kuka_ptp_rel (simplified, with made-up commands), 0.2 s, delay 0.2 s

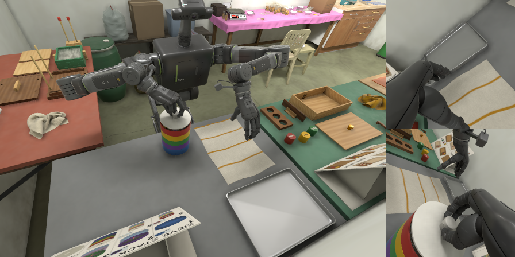R joints 93 78 -58 136 98 -58 10, 386 -182 207, 19 18 -97, 61 75 26, 19, tips 15 31 124, 23 64 125, 6 65 125, -10 43 56, -22 42 51. L joints 117 27 -92 102 71 -83 77, 540 52 179, 0 0 -100, -100 0 0, 96, tips 15 12 123, 21 -106 124, 4 -106 125, -13 -107 122, -28 -104 102. Torso joints 192. Base. Camera 952 -387 736, -62 32 -72, 41 91 5

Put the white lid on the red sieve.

R: PTP_REL {A1 -0.41, A2 0.12, A3 -0.24, A4 0.15, A5 -0.45, A6 0.44, A7 -0.05}
R: GRIP(3.7)
